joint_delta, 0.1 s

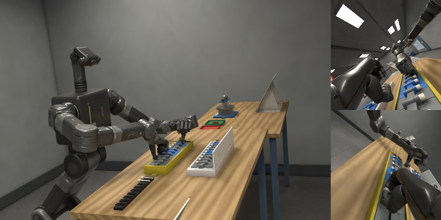R joints 82 40 -92 108 99 -44 -28, 402 -20 32, 0 12 -99, 5 99 12, 1, tips 18 34 106, 18 56 108, 7 44 67, -10 42 60, -22 41 54. L joints 36 36 -28 86 132 -64 -78, 478 100 103, 8 -82 -57, -6 57 -82, 22, tips 17 -22 107, 17 -73 108, 6 -44 74, -10 -40 66, -21 -39 59. Torso joints 295. Base. Camera 1112 -1604 580, -37 91 -18, 93 36 -11

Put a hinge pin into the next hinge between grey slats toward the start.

R499499502496503499496501t500498500i500501500m500500500r500500499l500500500 L500500500500500500500499t500500500i500500500m500501499r500500500l501500499 B500500500
